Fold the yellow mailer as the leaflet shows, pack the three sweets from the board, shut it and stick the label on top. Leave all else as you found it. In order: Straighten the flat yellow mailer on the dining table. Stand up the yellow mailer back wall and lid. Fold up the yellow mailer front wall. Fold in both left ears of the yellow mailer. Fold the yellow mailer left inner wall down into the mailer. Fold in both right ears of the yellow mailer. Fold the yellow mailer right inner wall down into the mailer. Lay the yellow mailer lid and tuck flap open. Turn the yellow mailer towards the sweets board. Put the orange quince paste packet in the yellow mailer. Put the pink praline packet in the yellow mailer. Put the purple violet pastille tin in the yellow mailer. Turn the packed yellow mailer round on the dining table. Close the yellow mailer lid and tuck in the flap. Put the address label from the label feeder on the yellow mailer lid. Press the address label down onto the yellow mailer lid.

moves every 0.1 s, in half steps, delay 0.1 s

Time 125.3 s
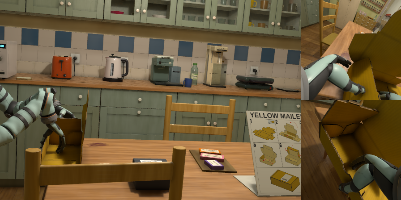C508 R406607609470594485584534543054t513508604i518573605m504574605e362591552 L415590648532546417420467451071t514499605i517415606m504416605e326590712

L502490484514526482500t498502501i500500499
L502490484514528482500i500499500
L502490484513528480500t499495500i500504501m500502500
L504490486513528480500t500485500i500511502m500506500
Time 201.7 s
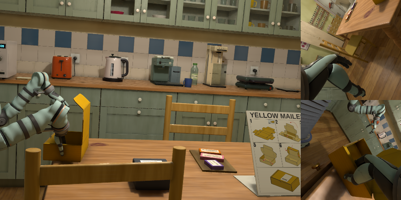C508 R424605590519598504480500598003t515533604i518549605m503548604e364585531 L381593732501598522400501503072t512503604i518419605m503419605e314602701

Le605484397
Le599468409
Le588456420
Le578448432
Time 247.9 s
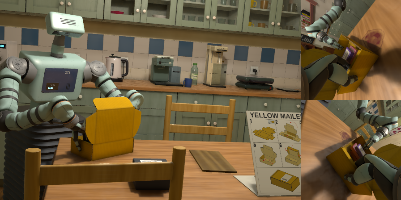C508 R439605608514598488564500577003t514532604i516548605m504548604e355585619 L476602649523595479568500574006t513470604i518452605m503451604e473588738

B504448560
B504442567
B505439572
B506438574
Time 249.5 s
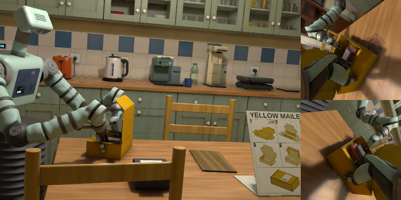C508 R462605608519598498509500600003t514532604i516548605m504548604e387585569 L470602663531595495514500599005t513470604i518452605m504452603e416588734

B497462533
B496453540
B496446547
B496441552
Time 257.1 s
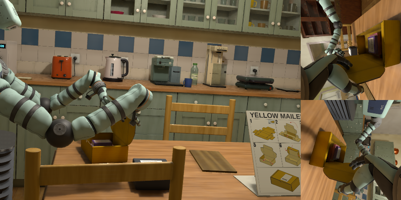C508 R488570596532568566415490551059t512504605i518575605m503575605e436569528 L464570655573568496498509600060t512497604i518425605m503424605e373579689

R487496534499504498500 L496498499500498500500
R484498521500516498500 L495498495500490498500
R486498505500528498500 L494496490500482498500e495518486
R484496498500532498500 L493496488500476498500
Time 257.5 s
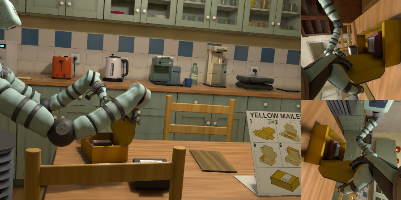C508 R488570602536568563418491556060t512503605i518575605m503575605e435571531 L464570655573568498495508599060t512497604i518425605m503424605e372580689

R484496498502534499500t501500500 L492498490501476496500
R485498500502534499500 L495498488501476496500
R485498500500532498500 L495498488501476496500t501499500
R484498504501532496500 L495498486503478495500
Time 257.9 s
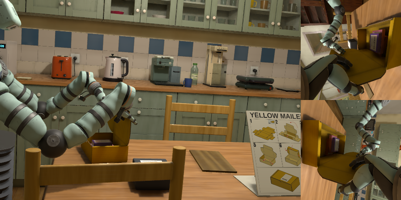C508 R485570602552567552435492575061t512502604i518575605m504575605e430579527 L463570653574566512477508597061t512498604i518425605m504425605e371584686

R483498508503534495500t502501500e473534510 L498500483504478493500
R481498512503532495500t502502500e471534517 L499500481504478491500
R480498515502532492500 L499500479505480489500t502497501
R480500522503530486500t502504500 L503500474507480489500
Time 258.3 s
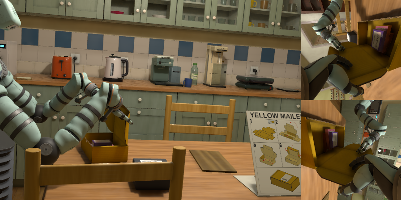C508 R482570602566565539455493589062t512501604i518575605m504575605e424586528 L462570650574562527461507592062t511499604i518425605m504425605e370588681

R478502527504528485500 L506500470507482489500t503496501
R477502533503524486500t502505501 L508500467504484493500t503495501
R475500533502520490500m500501500 L502500469501486496500t503495501
R466492495502508499500 L470492488498496501500
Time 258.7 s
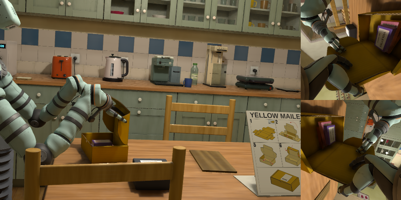C508 R478570607579557524475494596061t512502604i518575605m503575605e417593533 L463570644573555539449506586062t512499604i518425605m503424605e371591673

R459482452502496507500e491508469 L436482508493504504500e477514509
R465474442502496515500 L433474518487504509500
R480476447500498523500 L450474524484502514500
R497476456500500531500t501500500 L467474531480498522500t500499500
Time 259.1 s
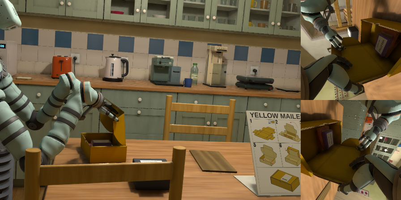C508 R471567601577559524477490597059t514505605i518575605m503576605e415595530 L453567645571560536448509585058t514495605i518425605m503424605e368594673

R509476459501504535500t499498500 L474474537475496525500t499502499
R510474459501504537500 L478476538473496526500
R510474461499504537500e536454472 L480474536475496526500
R517478473500504533500 L494478531476496523500
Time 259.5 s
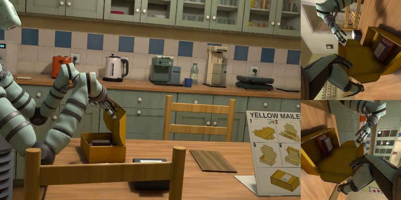C508 R472562590557579523483484597060t513504605i518575605m503576605e425583520 L446562653557579523444516581059t514496604i518425605m503424605e371586682

R526484486502502532500 L509482529476498521500t499501500e518472517
R534486494504502534500 L522486528474498522500
R541486500505502536500 L528488528471498524500
R543488503505500536500 L529488530472498522500
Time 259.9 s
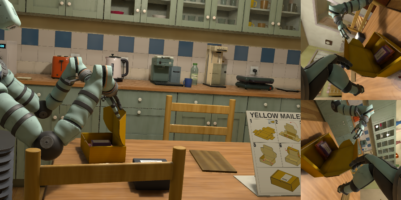C508 R477560587538590523489479597060t513503605i518575605m503576605e430576519 L448560658543590510440521577060t513497604i518425605m503424605e374581686

R540490504504500534500 L532490529474498522500
R540498512504504532500 L538498522472498520500
R542510521506506533500 L544510515473496518500e530482481
R538518528507504531500 L546518508473496516500e532486473
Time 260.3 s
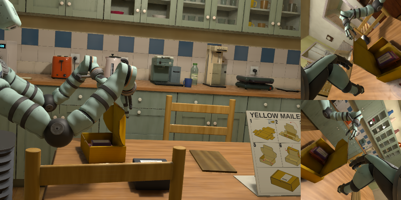C508 R486559589512596526497474596060t513503605i518575605m503576605e436567523 L455559664527596489435526571060t513497604i518425605m503424605e379573688

R533522531508504527500 L545522501476496514500
R511526536504504517500 L533528486487496511500
R490530539498502508500 L519530466496498507500
R475534541495500503500 L510534453501498504500
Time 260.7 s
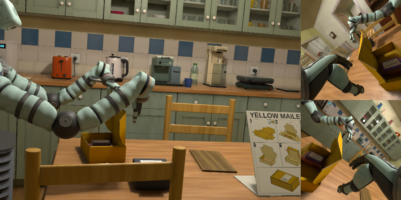C508 R492564596492595531505470595060t513503605i518575605m503576605e439563532 L465564663516595473430530565060t513497604i518425605m503424605e384571683

R469534541496502501500e487530528 L507534448503496505500
R474522528498514501500 L501522463501488504500
R482504512499524506500 L497504481495476503500
R484496504500528506500 L493496486493470502500
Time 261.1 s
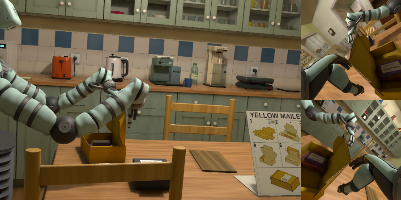C508 R487572604491596528511473596060t513503605i518575605m503576605e436569535 L467572654513596474425526561060t513497604i518425605m503424605e385575678

R484496504502530507500 L491496487495470505500e489522485
R482498508503526505500 L491498485495474503500
R481498510503520503500 L493498480494480499500
R478498513506514501500t501500500 L492498475497488497500
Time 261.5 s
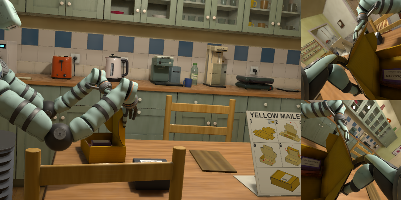C508 R484572606493595530532473591061t512502605i518575605m503576605e433574532 L466572651516595473413527542061t512498604i518425605m503424605e382580675

R475498516506508500500 L492498473497494495500t502498501
R481498512t504503500 L493500480t503497501
R488500507 L497498489499498498500t504495501
Rt506507501
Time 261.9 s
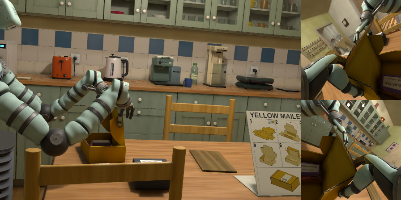C508 R480572608495594534539470587065t509498604i518575605m503576605e430578532 L465572646520594472411530536064t510501604i518425605m503424605e380584673

Rt507507501 L498498500500500500500t505494501
Rt508507501 Lt505493501
Rt508508501 Lt506493501
Rt508509501
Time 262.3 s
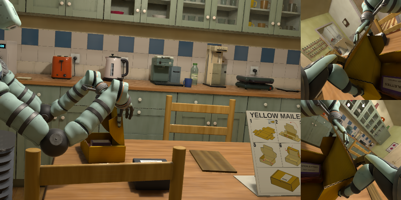C508 R480572608495594534539471587064t510499604i518575605m503576605e430578532 L465572645521594472411530535063t511500604i518425605m503424605e380584672

Lt505493500
Rt507509501
Lt505494500
Rt507509500
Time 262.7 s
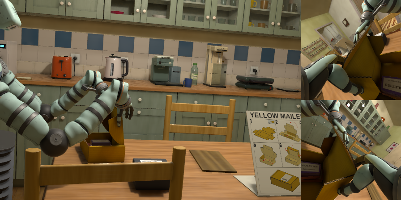C508 R480572609495594534539471587062t512501604i518575605m503576605e430578532 L465572645521594472411530535060t512497604i518425605m503424605e380584672

hold
Rt506508500
hold
hold
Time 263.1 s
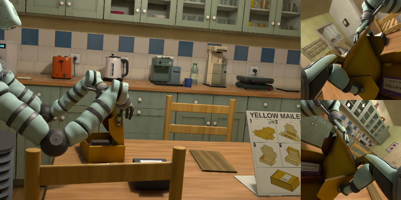C508 R480572609495594534539471587060t513503604i518575605m503576605e430578532 L465572646521594472411530535060t513497604i518425605m503424605e380584672

R480500497506496493500 L484500492502508492500t504496500
R463504492509492488500t505506501 L470506488503514486500
R457506491510490486500e469538492 L466508487502518484500
R459508491510490486500 L466508487502518484500
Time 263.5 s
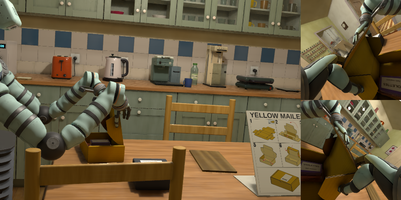C508 R476573608498593537535466587059t513504604i518575605m503576605e428582529 L462573644524593472415534540059t513496604i518425605m503424605e377587672

R461514492510490486500t505504500 L466512489503516482500t503497501
R463516491510488484500t504503500 L468516490501516482500
R466520489512488485500 L467520492501514480500e462534480
R468524488512488485500t502501500 L467522492502512478500t501498500e459536475
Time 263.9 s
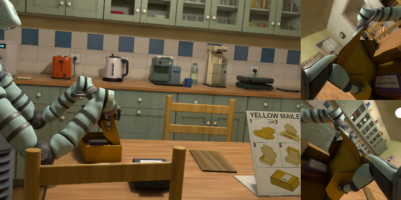C508 R469576606506590544523456587057t515506605i518575605m503576605e420590526 L455576642533590470426544551059t515496605i518424605m503424605e369593672

R472526487513488483500t502500500 L469526492501512480500t500499500
R478526488512490485500t501499500 L474526495503510482500e460524496
R486516492506494491500t501499500 L484516498501506490500t499500500e473510510
R492504498503496497500t500498500 L494506499501504496500e490500516
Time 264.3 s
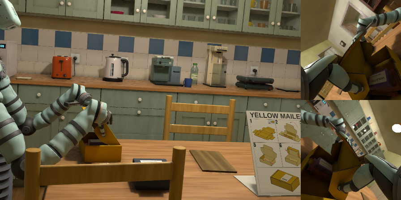C508 R463581603512584553510446584058t515506605i518576605m503576605e410598524 L449581641544584468439554557060t515496605i517423605m503424605e360601668

Rt500498500 L498500500
Rt499499500 Li501503500
Rt499499500 Lt499500500
hold
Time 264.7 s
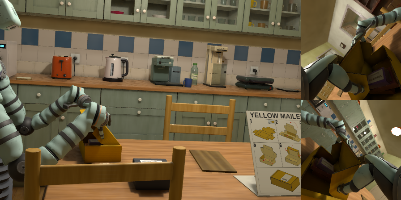C508 R462582603513583554508445583060t515503605i518576605m503576605e408599524 L449582640545583468440555559061t514497605i518423605m503424605e358601670

Li500503500
Rt499500500 Lt499499500i500504500
Li500504501
R498498500498500500500t499497500i500502500m500503500 L498496500501500502500
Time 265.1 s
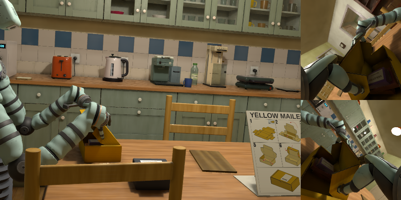C508 R462582603513583554508445583061t514503605i518576605m503576605e408599524 L449582640545583468440555559062t513498605i518423605m503424605e358601670

R494496500494498499500 L495488503512496511500t500498500
R490496499490494498500i500503500 L492478508522494518500t500499500i500502500
R488494499486492497500t500497500i500504500m500503500 L491474510525494523500t501489500i500506500m500503500
R490496499486494497500t500498500i500504500 L492474508527492523500t501479499i500512500m500507500
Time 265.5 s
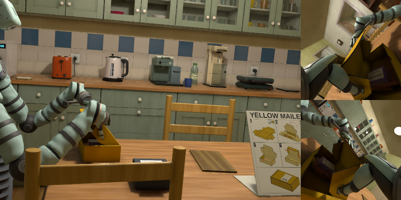C508 R461582603512585551506448585066t513500605i517579605m503578605e410598523 L448580642539589476435545561061t512498604i518424606m503424605e361597675

R492496498492496498500 L492472508525492523500t502471496i500517499m500510499
L492474508523490524500t501485499i500509500m500505500
R498498500i501499500 L495480503520486528500t500505500i500497500m500497500e544444522
Ri501498500 L497484497515482529500t499508501i500498500m500502500
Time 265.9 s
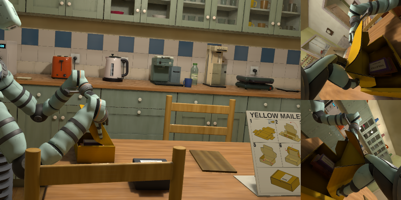C508 R460582602512588546502454589071t513498605i517583605m503581605e413596522 L446576644522597496425519563029t513477603i517438605m503433605e370585685

Ri500498500 L497484495512480526500t499509501i500498500m500501500
L497486495510478527500t500506501i500499500m500501501
L497488497511478528500t500510500i500492500m500493500
L497488497511480528500t500503500i500498500m500499500
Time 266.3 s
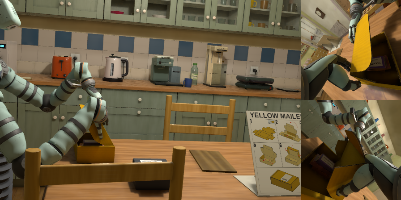C508 R460582602512588546502454589071t513498605i518582605m503581605e412595522 L445573644500600508414496551040t512486605i518434606m503432605e379572688

Ri500498500 L497486495510480527500t500506500i500494500m500495500
L497486495512478526500t500503500i500498500m500498500
L497488495512478526500t500508500i500492500m500492500
L497488495508478525500t500503500i500498500m500498500
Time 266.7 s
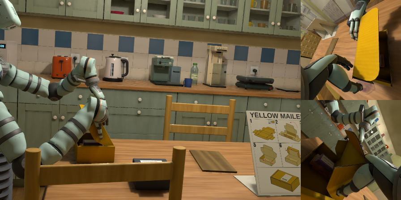C508 R460582602512588546502454589070t513498605i517581605m503581605e412595522 L444571643477596516410473535053t512493605i518428606m503427605e387557690

Ri501499501 L502490484503476519500t500507500i500493500m500494500
L505494472497472512500t500504500i500497500m500497500
L507496465492468506500i500497500e518490478
L510498459491466504500t502500500
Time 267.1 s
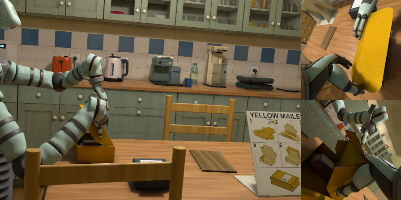C508 R460582602512588546502454589070t513498605i518581606m503581605e412595522 L444570640460591512411458517066t511500605i518421606m503422605e392546688

L511500457489464501500t505496501
Rt501504501 L511498455490464499500i500501500m500501500
L512498454489464501500t512493503
Rt502504501i500501500 L511498457491464502500t505485502i500507501m500505500
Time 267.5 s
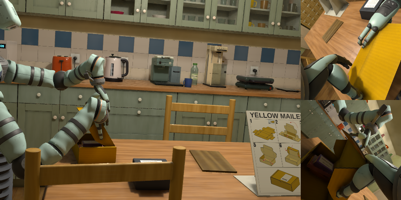C508 R460582602512588546502453588072t512495604i518580606m503581605e412596522 L447570631457590494410456496070t508504604i518421606m503421605e395544683

Rt502505501 L508500463492466500500t503475500i500513500m500508499e512502476
L504502468492472498500t503474499i500515500m500509499
Rt502505501 L497508481498484491500t503481499i500508499m500505499
R501496502498500500500t502503501i499503500m500503500 L494512492503494486500t504506499i500492499m500497500
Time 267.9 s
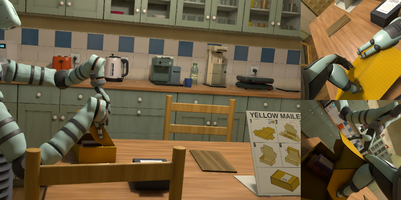C508 R460582602512588546502454589072t512496604i518581606m503581605e412596522 L449570622459588478414454477047t509491605i518433606m503429605e398542678

R521500507491500502500e523486516 L495510497502500490500t506509500m500495501
R540502512483500504500t502500501i500503500m500504500e542468523 L498506500t506510500
R545504516478500505500t502499501i500502500m500503500e550460523 Lt504505500i500497500
R546508514480500505500t501498500i500503499m500503500 L498498501500500498500t503502499
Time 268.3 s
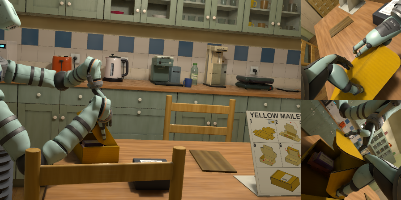C508 R465583603510591540502460592075t513496605i518584606m503584605e417592524 L449572620465591478412460474059t513498605i518426605m503426605e397544679

R544526513480500505500t499495499i500503499m500503500 L496498501
R542542515478500505500m500503500 Lt501499500
R533550515481500503500t499495499i500504499m500503500 Lt500497500
R524550512485500502500
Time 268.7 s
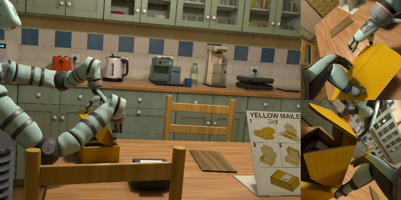C508 R475590606506597524503475597081t513492604i518586605m503587606e425585530 L449572621465591479412461474062t515500604i518425605m503425605e397544679

R504546507487500501500 Lt499496500
R487540503490500499500 L498498501501500496500t499498501i500501500m500501500
R487522501 L496504499506500485500t499493501i500503500m500502500
R493504502 L492508498509500473500t499490501i500504500m500503500
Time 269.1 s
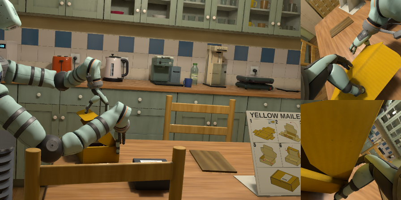C508 R477601607504599515503485599081t513489603i518589604m503589606e425585533 L448572621466592479411461474061t514499604i518425605m503426605e397544680

L490510499510502468500m500502500
R498498501t501502501 L492512500511502466500
L492514500511500466500e488536505
Rt502503501 L492514500512500468500e487536503
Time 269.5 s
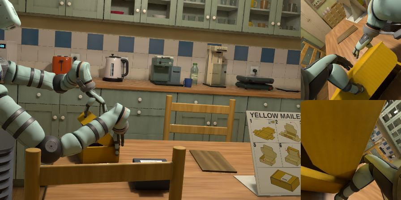C508 R477602607504599514503486599081t511488603i518589604m503589606e425585533 L448574620488598486405484473055t514496605i518429605m503428605e395549682

L492514500510500468500
L494514500511500466500
Rt503503501 L492516500511500466500t500492500i500503500m500502500
Rt504503501 L492516498511502466500
